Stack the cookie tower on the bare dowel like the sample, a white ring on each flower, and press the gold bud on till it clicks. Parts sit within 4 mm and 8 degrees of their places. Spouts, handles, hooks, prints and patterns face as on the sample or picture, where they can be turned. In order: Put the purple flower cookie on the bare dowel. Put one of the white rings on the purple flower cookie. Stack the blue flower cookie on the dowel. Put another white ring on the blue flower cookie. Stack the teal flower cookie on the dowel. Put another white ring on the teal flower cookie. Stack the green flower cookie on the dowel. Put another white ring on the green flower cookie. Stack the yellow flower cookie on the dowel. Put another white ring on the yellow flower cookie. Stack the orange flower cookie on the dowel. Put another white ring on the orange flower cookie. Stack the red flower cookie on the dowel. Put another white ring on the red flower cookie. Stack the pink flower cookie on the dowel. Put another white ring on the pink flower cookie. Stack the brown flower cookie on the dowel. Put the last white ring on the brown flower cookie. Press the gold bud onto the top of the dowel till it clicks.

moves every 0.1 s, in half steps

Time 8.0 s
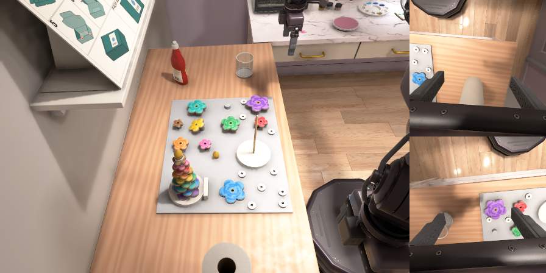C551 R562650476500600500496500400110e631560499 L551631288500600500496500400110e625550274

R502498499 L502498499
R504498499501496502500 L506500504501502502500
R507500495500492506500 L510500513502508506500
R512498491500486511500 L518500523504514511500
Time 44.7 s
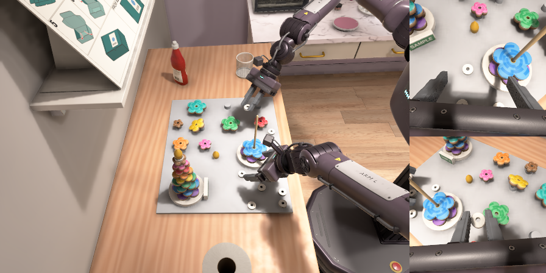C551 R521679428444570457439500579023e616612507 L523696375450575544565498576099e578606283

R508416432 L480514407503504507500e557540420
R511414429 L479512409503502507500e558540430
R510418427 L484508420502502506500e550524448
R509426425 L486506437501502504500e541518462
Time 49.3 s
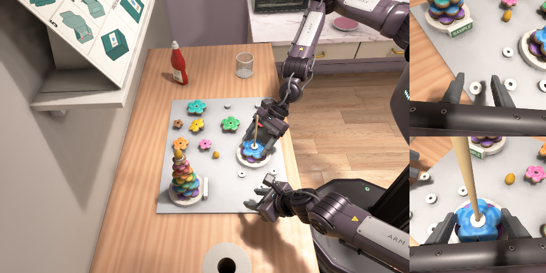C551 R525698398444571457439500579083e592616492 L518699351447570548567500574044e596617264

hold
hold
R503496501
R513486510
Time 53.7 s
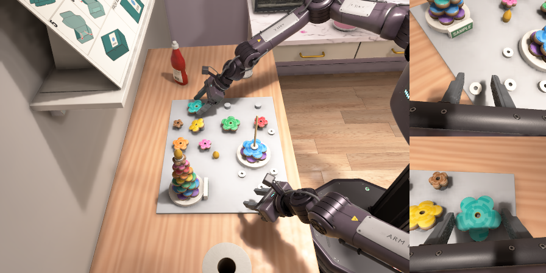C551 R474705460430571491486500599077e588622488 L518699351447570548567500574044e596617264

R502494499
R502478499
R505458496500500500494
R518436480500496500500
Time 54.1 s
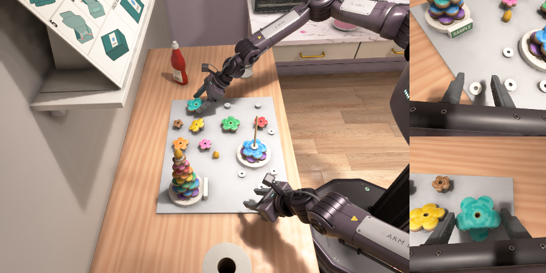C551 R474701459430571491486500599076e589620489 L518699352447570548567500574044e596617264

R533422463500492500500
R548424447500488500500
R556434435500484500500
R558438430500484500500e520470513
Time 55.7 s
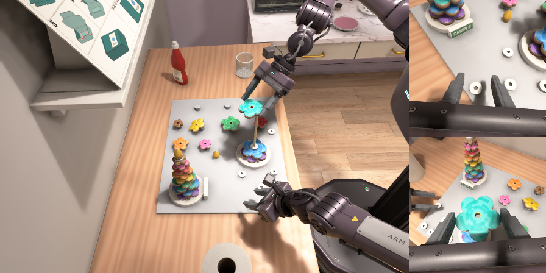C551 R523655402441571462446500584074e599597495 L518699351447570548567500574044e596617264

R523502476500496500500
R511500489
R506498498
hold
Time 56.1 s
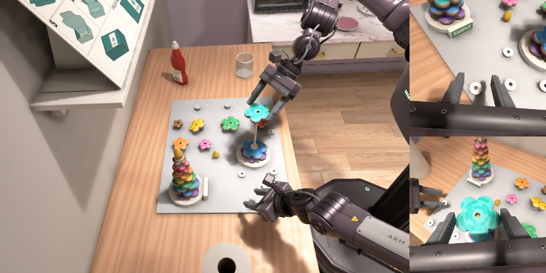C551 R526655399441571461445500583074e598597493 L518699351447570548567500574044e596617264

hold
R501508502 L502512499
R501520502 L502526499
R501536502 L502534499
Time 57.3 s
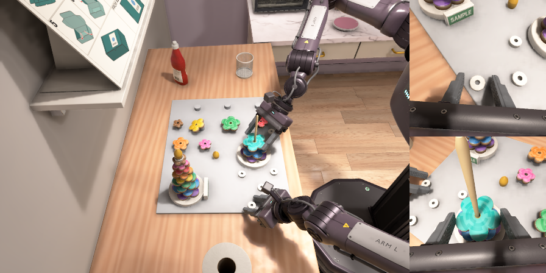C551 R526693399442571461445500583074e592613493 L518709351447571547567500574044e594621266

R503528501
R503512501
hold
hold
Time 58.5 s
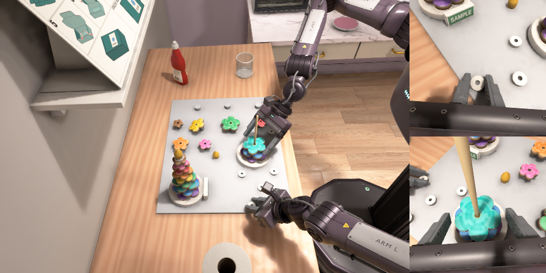C551 R526696399442571461444500583091e592615492 L518709351447571547567500574024e594621266

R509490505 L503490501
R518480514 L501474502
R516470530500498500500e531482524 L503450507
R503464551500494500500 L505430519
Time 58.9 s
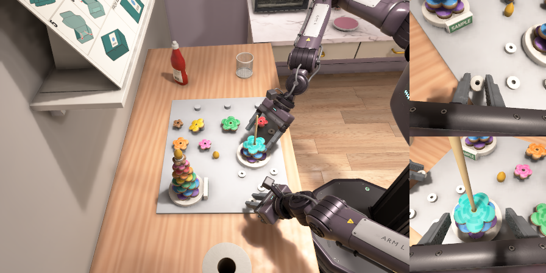C551 R528691404442571460443500582091e596613496 L518702352447571547567500574024e595619265

R478468564500488500500 L506418536
R449484574500484500500 L510420554e479464519
R434502573500482500500 L510424563
R432518572498484501500 L508426564
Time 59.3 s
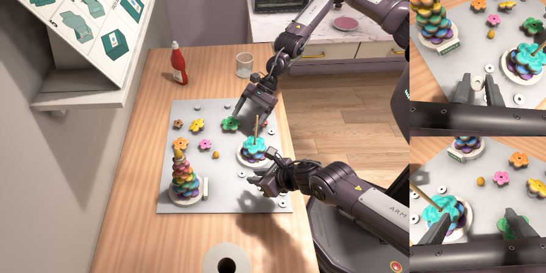C551 R516689420447571453433500575091e604612502 L519684364447571547567500574024e592611268

R442526566498486501500 L510426563
R453526555500490500500 L514426563
R466522539500494500500 L514424563
R479514523501496502500 L512424562e470456548
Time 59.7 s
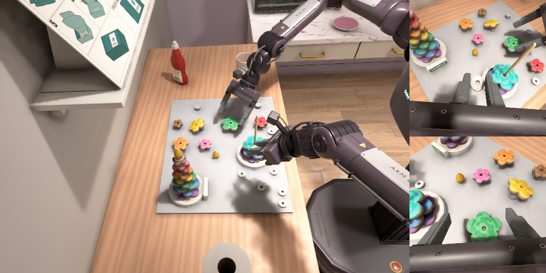C551 R506695431451571449428500570091e602615500 L522668378447571547567500574023e585604275

R490508513 L510428565e471454552
R498502505 L512436568e471458559
R502498499500500500500 L514450568
R502498499 L512470564
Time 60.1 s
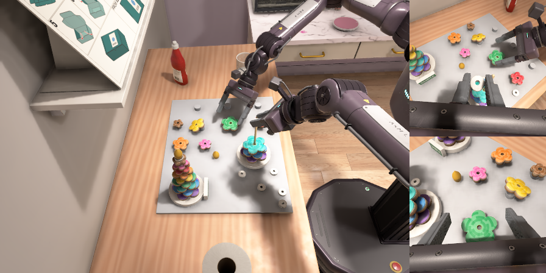C551 R505695432451571449428500569091e601615500 L524656394447571547567500574023e579594288

L510488552
L507498534
L507500517
hold
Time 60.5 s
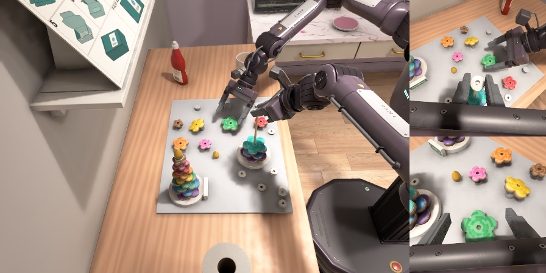C551 R505696432451571449428500569091e601615500 L525655401447571547567500574023e576593295

hold
L501500497
hold
hold
hold
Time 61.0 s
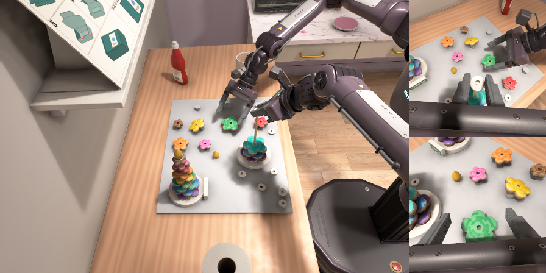C551 R505695432451571449428500569091e601615500 L525655401447571547567500574023e576593296

R503496497 L502498495
R502496495
hold
hold
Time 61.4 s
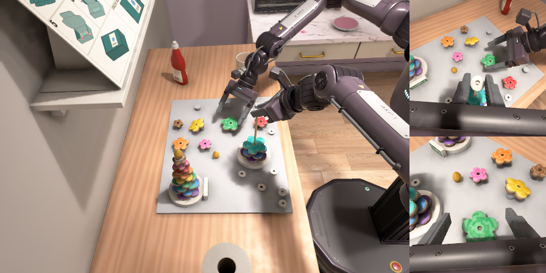C551 R505695432451571449428500569091e601615500 L525655400447571547567500574023e576593295

hold
R502514499e488500492 L501508497
R502528499 L501520497
R502532499 L501532497
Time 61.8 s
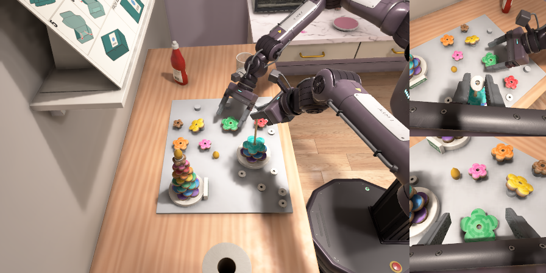C551 R505699432451571449428500569091e600615499 L524659400447571547567500574023e575594295

R502532499 L502544499
R502528499 L501564497
R502520499 L501582497e486536508
R501510497 L501588497
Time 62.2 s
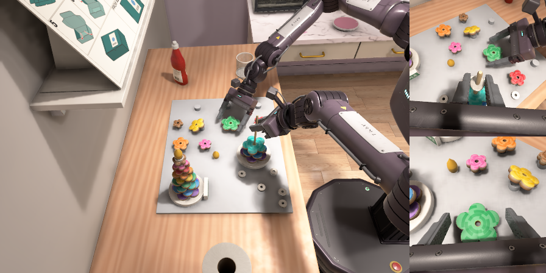C551 R505705432451571449428500569091e599618498 L524674400448571547567500574023e573600296

R501502497 L501586497
L501576497
L501562497
L501542497
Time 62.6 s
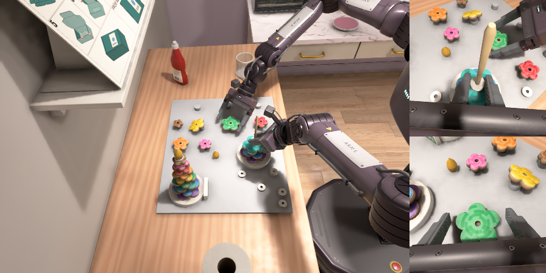C551 R505705432451571449428500569091e599618498 L525690400447571547567500574023e570609298

L501526497
L501512497
hold
hold
R501498497500500500475 L501500497500500500520
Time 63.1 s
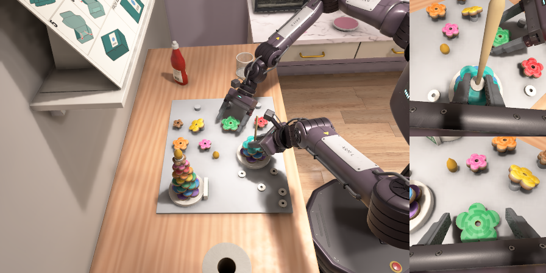C551 R505705432451571449428500569091e599618498 L525693400447571547567500574023e570612298

hold
hold
hold
hold
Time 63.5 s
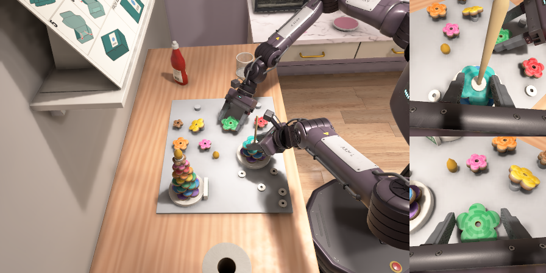C551 R505705432451571449428500569072e598618498 L524693400447571547567500574043e570612298

hold
hold
L502498499
R504488499500500500494 L508492493
R504470499 L519482482
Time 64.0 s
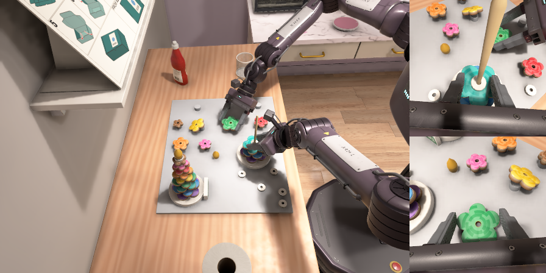C551 R505705432451571449428500569070e599618498 L525692400448571547567500574043e570611297

R504444494 L523480461
R508418486502502499500 L523490437e529486443
R512404476502506499500 L513508418
R515400468500508500500 L499526406
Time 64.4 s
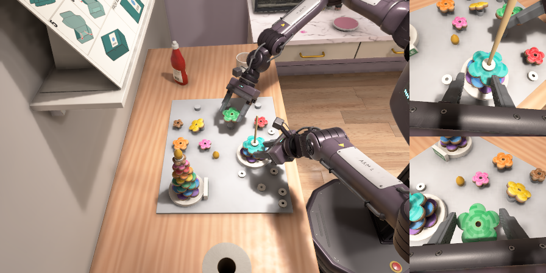C551 R507686428449571451430500571070e604611501 L529692385447571547567500574043e579610281

R520404462500510500500e509466501 L494536408
R521406460500510500500e505460496 L494534419
R522408457500510500500 L497526439
R526410451500510500500 L498516458
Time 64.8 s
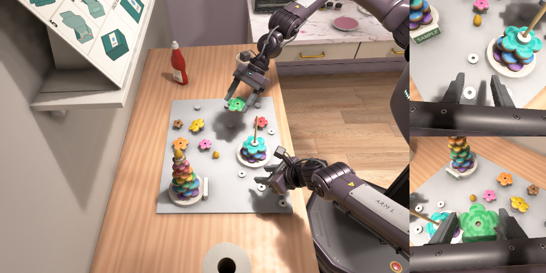C551 R511668420446571454435500576069e605604501 L528698370447571547567500574043e586613272

R530424441500510500500 L499508477
R536444428500510500500
R540466426500510500500 Le498508501
R536486432500508500500
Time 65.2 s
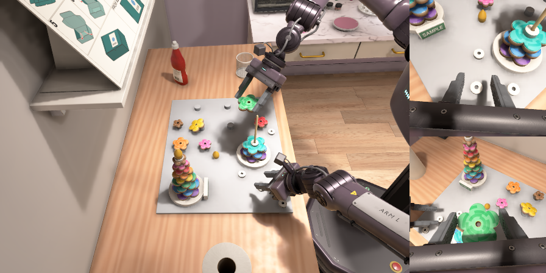C551 R518655406443571459441500581069e601597496 L528699367447571547567500574043e589614270

R528498446500506500500
R520502464500504500500
R513502480
hold
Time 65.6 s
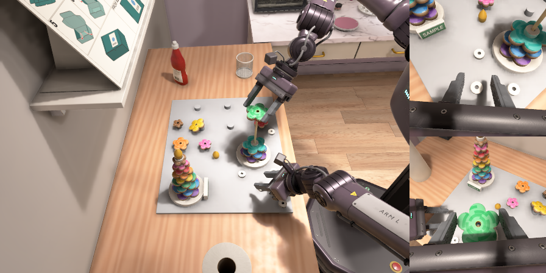C551 R523655397441571461444500583069e596595491 L528699366447571547567500574043e589615270

hold
hold
hold
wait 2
L501498502
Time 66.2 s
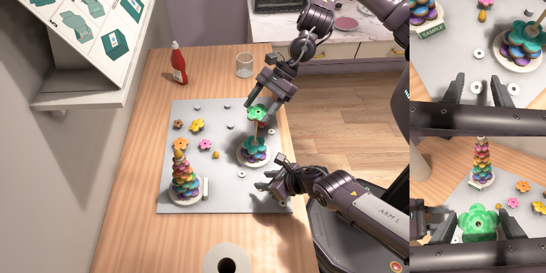C551 R523655397441571460444500583069e596595491 L528699367447571547567500574043e589615270

hold
hold
hold
R503508501 L502514499
R501518502 L502528499
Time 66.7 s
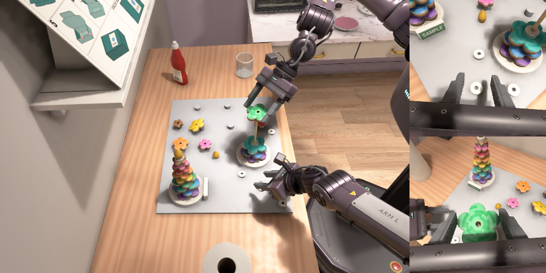C551 R523656397441571461444500583069e596595491 L527701367447571547567500574043e588615271

R500530500e492508497 L503534501
R502540499 L501532502
R503558501 L502528499
R503576501 L502520499e498520501
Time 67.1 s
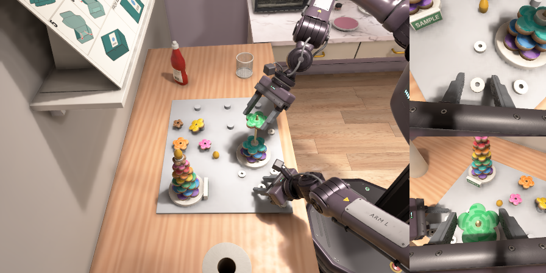C551 R523666397441571461444500583069e594599491 L527708367447571547567500574043e586619272

R503584501 L503512501
R503584501
R503572501
R503556501e489522494
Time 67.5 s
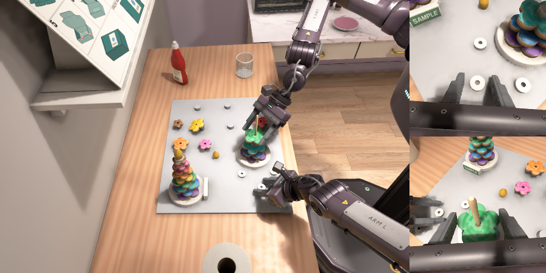C551 R523684397441571461444500583069e591608490 L527709367448571547567500574043e587621272

R503538501
R503524501
hold
R502502499
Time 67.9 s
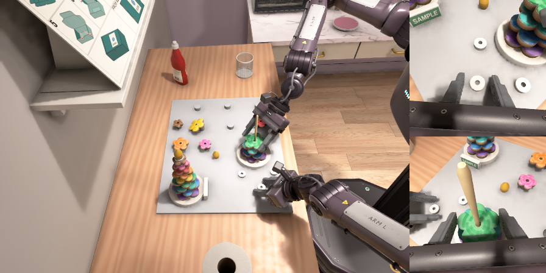C551 R523690397441571460444500583069e590610490 L527709367447571547567500574043e587621272

R502500499
hold
R503500501500500500517 L502498499500500500477
hold
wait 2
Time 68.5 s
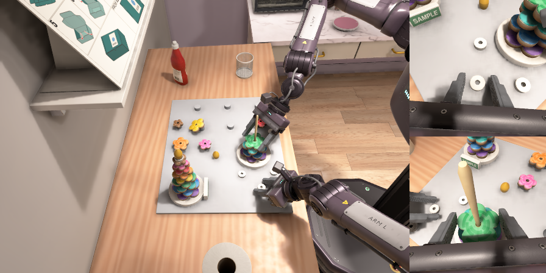C551 R523690397441571460444500583073e590610490 L528709367448571547567500574033e587621272

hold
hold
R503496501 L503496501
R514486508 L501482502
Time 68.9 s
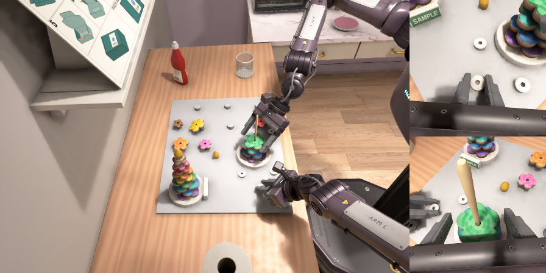C551 R523690398441571461444500583086e590610490 L528709367448571547567500574023e587621272

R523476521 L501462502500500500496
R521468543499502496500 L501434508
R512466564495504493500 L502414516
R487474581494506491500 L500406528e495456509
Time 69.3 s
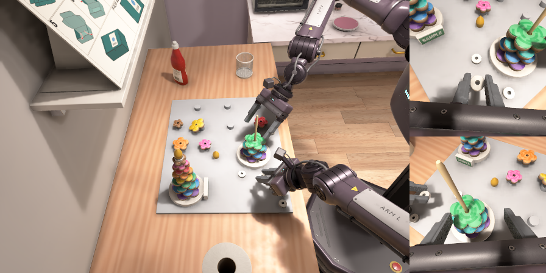C551 R526684409443572460446503584086e599608498 L527693369447571547567500574023e588615270

R461486586493506488500 L499406535e488452518
R436500577492506486500 L498406539e482454526
R419512562493508488500 L499408541e483454528
R411520546494506490500 L498408544e480454536
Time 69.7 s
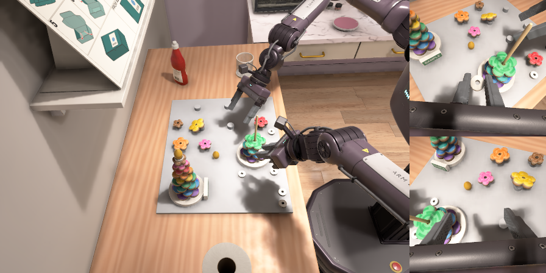C551 R510685424448575459451513586086e603609500 L527673378448571547567500574022e586605275

R409524536496506491500 L497412548e479452540
R407524530496506491500 L497420557e475454551
R406528528494506491500 L498432565e473458558
R405528527494506491500 L498454567
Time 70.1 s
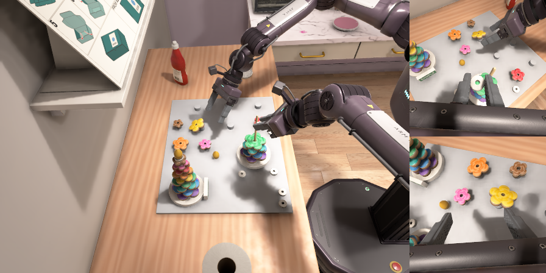C551 R489691431453577458456520587086e590611490 L525657392448571547567500574022e580594286

R406528524494506491500 L498478561
R417526520497506493500 L498492544
R433522516498504494500 L500498528
R454512509499504496500 L504500511
